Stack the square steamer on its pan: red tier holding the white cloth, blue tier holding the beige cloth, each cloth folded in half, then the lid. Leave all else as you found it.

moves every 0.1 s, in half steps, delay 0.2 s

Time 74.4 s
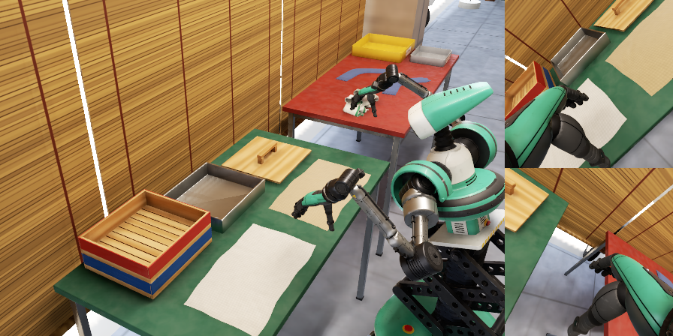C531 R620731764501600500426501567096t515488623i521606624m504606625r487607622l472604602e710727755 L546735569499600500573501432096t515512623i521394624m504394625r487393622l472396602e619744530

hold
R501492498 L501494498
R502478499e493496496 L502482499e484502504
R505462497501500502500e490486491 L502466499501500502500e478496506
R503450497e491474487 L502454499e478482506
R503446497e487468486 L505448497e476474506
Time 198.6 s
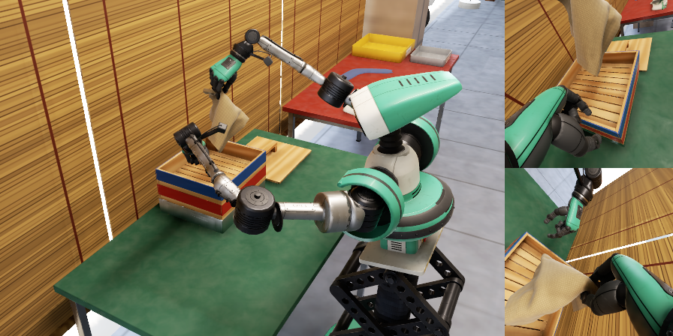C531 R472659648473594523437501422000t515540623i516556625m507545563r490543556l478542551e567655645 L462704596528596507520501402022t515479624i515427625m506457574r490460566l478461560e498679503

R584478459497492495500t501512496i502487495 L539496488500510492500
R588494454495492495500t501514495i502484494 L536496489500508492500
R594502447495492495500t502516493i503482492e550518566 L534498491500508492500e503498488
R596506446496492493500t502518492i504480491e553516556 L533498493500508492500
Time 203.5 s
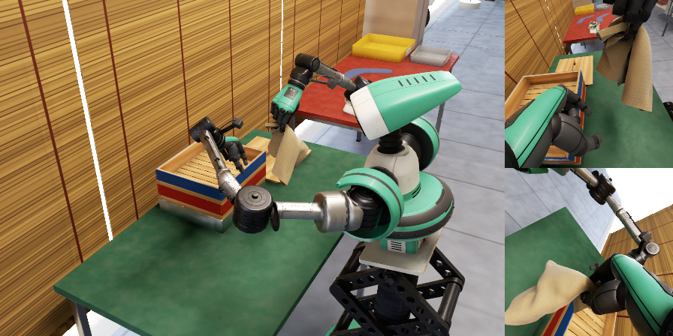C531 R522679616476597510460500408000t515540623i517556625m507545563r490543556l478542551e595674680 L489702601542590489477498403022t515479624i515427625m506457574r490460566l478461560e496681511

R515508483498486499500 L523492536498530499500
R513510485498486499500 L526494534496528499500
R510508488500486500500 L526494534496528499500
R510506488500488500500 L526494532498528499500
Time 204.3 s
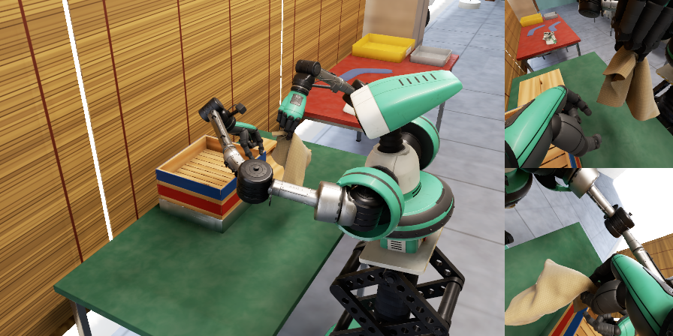C531 R526683611475597506478500402000t515540623i517556625m507545563r490543556l478542551e594677680 L501699614534589469439496421022t515479624i515427625m506457574r490460566l478461560e499678539

R504504495500492500500 L534498526498522501500
R504504493500492500500 L533498524498520501500e517490542
R504504495 L526498518498516501500e516490531
R503502497500496500500 L517498513498512499500e515494529
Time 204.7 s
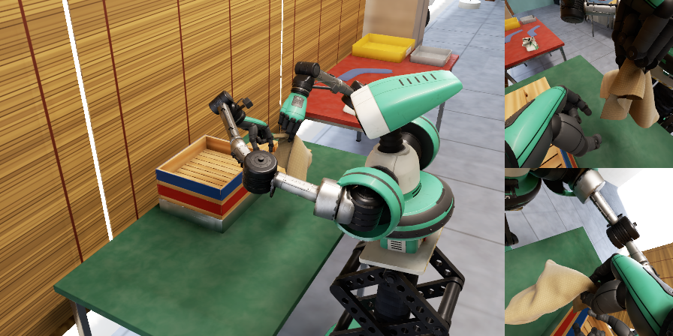C531 R527684609474597504484500401000t515540623i517556625m507545563r490543556l478542551e593679680 L508699620528588462427494432022t515479624i515427625m506457574r490460566l478461560e503677549

L510496507
hold
hold
hold
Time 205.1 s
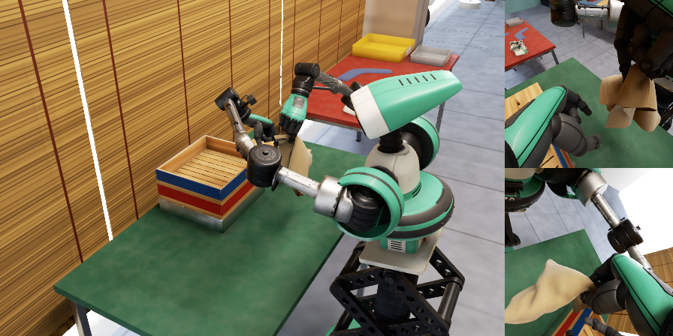C531 R528684609474597503486500401000t515540623i517556625m507545563r490543556l478542551e593679680 L510699621526588460424494436022t515479624i515427625m506457574r490460566l478461560e504676552

hold
hold
hold
hold
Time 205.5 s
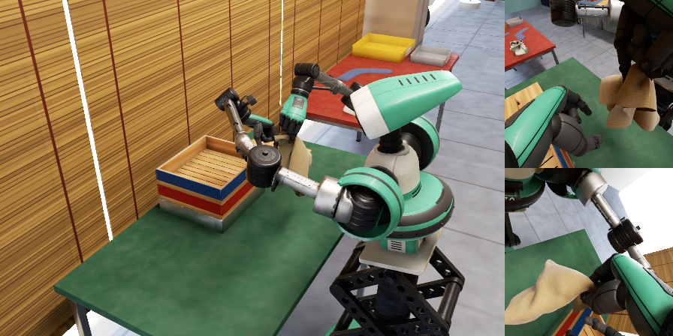C531 R527684609474597503486500401000t515540623i517556625m507545563r490543556l478542551e593679680 L510699621526588460424494436022t515479624i515427625m506457574r490460566l478461560e504676552

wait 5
L508502488499502502500
L513504475499504502500
L515504469499506502500
L515504469498504501500
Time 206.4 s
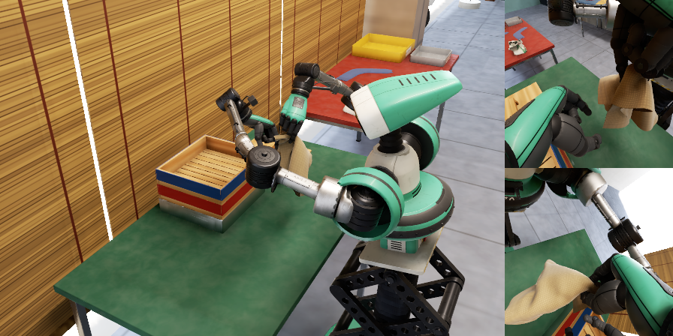C531 R527684609474597503486500401000t515540623i517556625m507545563r490543556l478542551e593679680 L511699619525588460423493437022t515479624i515427625m506457574r490460566l478461560e503676549

L516506471498504501500
L515506475499504502500
L508502486
hold
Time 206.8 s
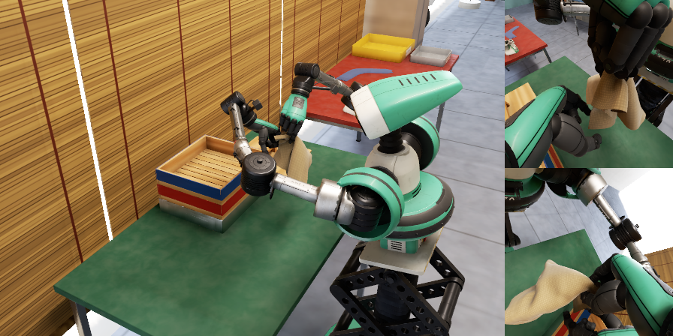C531 R527684609474597503486500401000t515540623i517556625m507545563r490543556l478542551e593679680 L514701613522588458421491439022t515479624i515427625m506457574r490460566l478461560e500678543

hold
hold
hold
L501500498t500498500i500502500
Lt500495500i500505500
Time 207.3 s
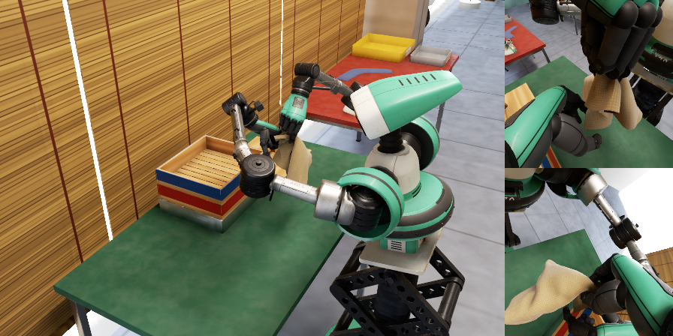C531 R527684609474597503486500401000t515540623i517556625m507545563r490543556l478542551e593679680 L515701612522588458421491440022t515479624i515427625m506457574r490460566l478461560e500678542

Lt500495500
Lt500495500i500505500
Lt500496500i500505500
Lt500496500i500505500
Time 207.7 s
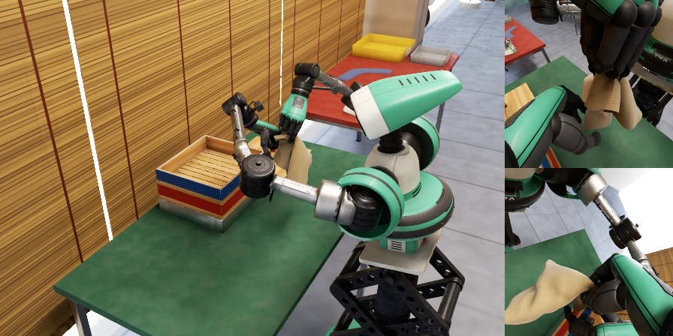C531 R527684609474597503486500401000t515540623i517556625m507545563r490543556l478542551e593679680 L515701612522588458421491439014t515474624i515432625m506457574r490460566l478461560e500678542

Lt500496500i500505500
Lt500496500i500505500
Lt499496500i500505500
Lt500496500i501506500
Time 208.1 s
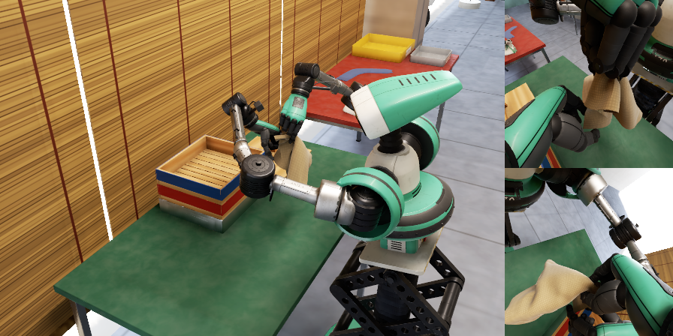C531 R527684609474597503486500401000t515540623i517556625m507545563r490543556l478542551e593679680 L515701612522588458421491439007t515469624i516438626m506457574r490460566l478461560e500678542

Lt500496500i501506500
Lt500495500i501506500
Lt500495500i501506500
Lt500495500i501506499
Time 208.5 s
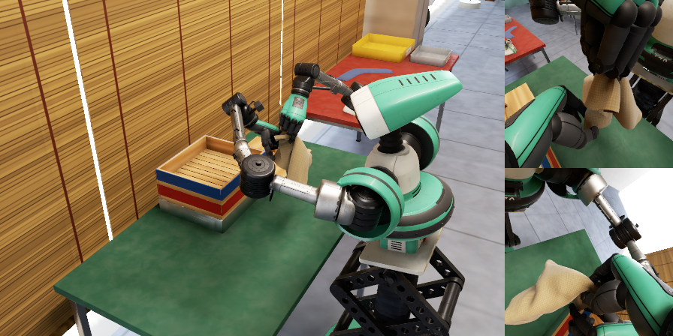C531 R527684609474597503486500401000t515540623i517556625m507545563r490543556l478542551e593679680 L515701612522588458421491440000t515464624i516445626m506457574r490460566l478461560e500678542

Lt500495500i501506499
Lt500494500
Lt500493499
Lt501489496i501510497r500500499l501500499
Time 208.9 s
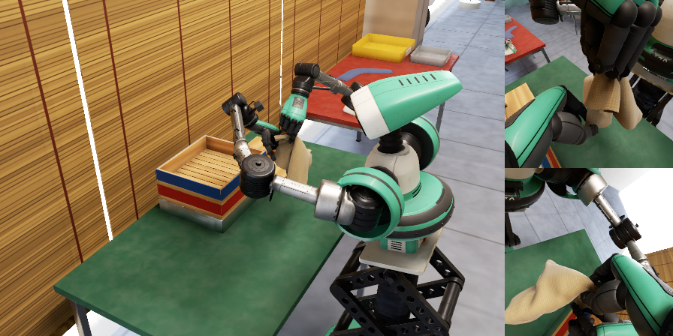C531 R527684609474597503486500401000t515540623i517556625m507545563r490543556l478542551e593679680 L515701612522588458421491440000t515462626i517448626m506457574r490460566l478461560e500678542

Lt502480492i503518492m500500497r500500497l501500497
Lt503473488i504525488
Lm500500497r500500497l501500497
Lm500500497r500500497l501500498
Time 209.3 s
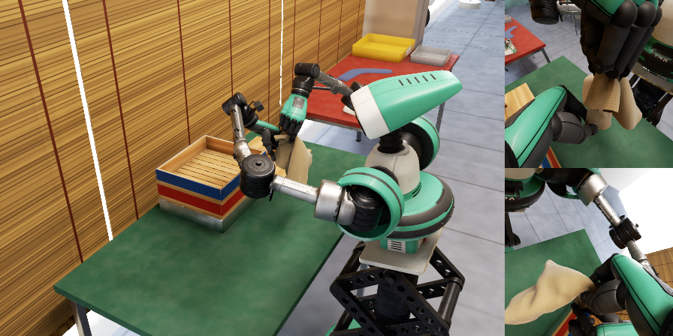C531 R527684609474597503486500401000t515540623i517556625m507545563r490543556l478542551e593679680 L515701612522588458421491440000t515461625i517449626m506457572r490460564l479461557e500678542

Lm500500497l500500498
Lm500500497r500500497l500500498
Lt507476490m500500497l500500498
Ri501490497 Lm500500497r500499497l500499498
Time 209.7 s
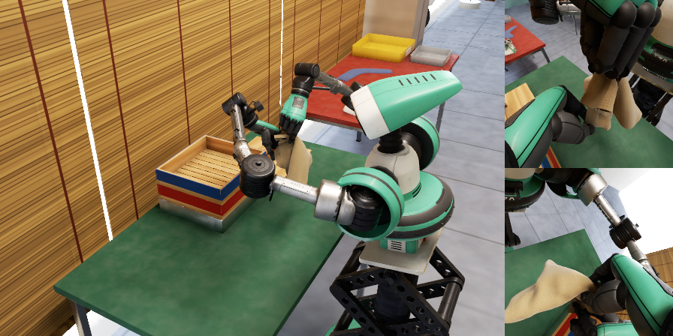C531 R527684609474597503486500401000t515540623i517556625m507545563r490543556l478542551e593679680 L515701612522588458421491439000t509457624i518451625m506457568r490460560l479461554e500678542

Lm500500497l500499498
Lm500500497l500499498
Lm500499498r500499498
Ll500499499
Lm500499499r499499499
